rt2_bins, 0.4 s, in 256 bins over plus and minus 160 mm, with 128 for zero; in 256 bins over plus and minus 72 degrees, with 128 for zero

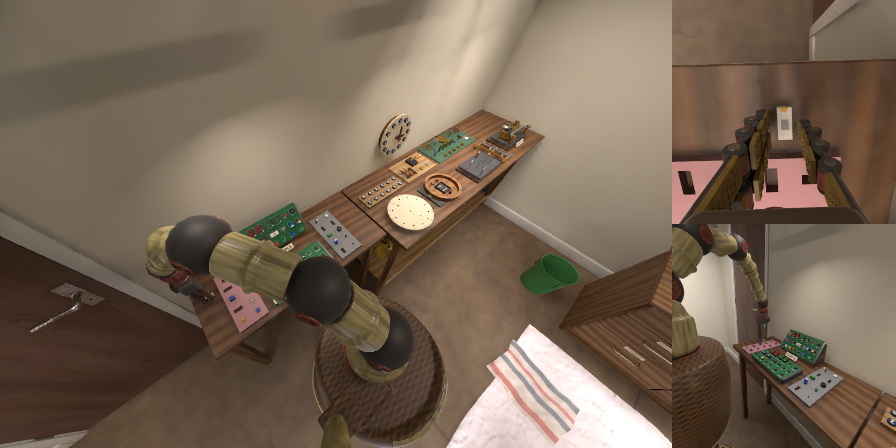R 613 361 45, 0 0 -100, 100 -1 0, 29. Base. Camera 36 150 958, 45 -38 -81, -64 -77 1

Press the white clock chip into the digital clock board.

0 128 128 118 128 128 128 199 128 128 128
